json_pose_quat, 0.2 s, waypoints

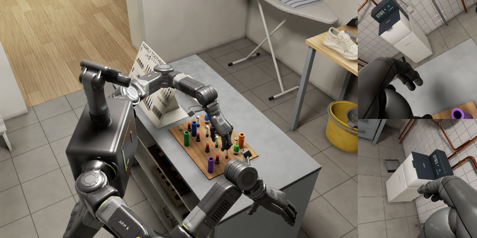R 559 -236 389, 0 0 -100, 100 0 0, 96, tips 15 -12 123, 21 106 124, 4 106 125, -13 107 122, -28 104 102. L 398 223 200, 0 0 -100, -71 71 0, 48, tips 15 -15 124, 24 -78 125, 6 -79 125, -10 -40 66, -21 -39 59. Base. Camera 383 -918 1398, -10 73 -68, 99 11 -3
{"right": {"position": [0.559, -0.236, 0.389], "rotation": [0.001, 0.707, 0.707, 0.000], "gripper": 0.096, "thumb": [0.015, -0.012, 0.123], "index": [0.021, 0.106, 0.124], "middle": [0.004, 0.106, 0.125], "ring": [-0.013, 0.107, 0.122], "little": [-0.028, 0.104, 0.102]}, "left": {"position": [0.398, 0.223, 0.200], "rotation": [0.000, 0.382, -0.924, 0.000], "gripper": 0.048, "thumb": [0.015, -0.015, 0.124], "index": [0.024, -0.078, 0.125], "middle": [0.006, -0.079, 0.125], "ring": [-0.010, -0.040, 0.066], "little": [-0.021, -0.039, 0.059]}, "base": [0.000, 0.000, 0.000]}

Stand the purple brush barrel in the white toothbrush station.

{"right": {"position": [0.560, -0.236, 0.389], "rotation": [0.000, 0.707, 0.707, 0.000]}, "left": {"position": [0.380, 0.219, 0.162], "rotation": [0.001, 0.327, -0.945, 0.000], "gripper": 0.050, "thumb": [0.015, -0.014, 0.124], "index": [0.024, -0.079, 0.125]}, "base": [0.000, 0.000, -0.001]}
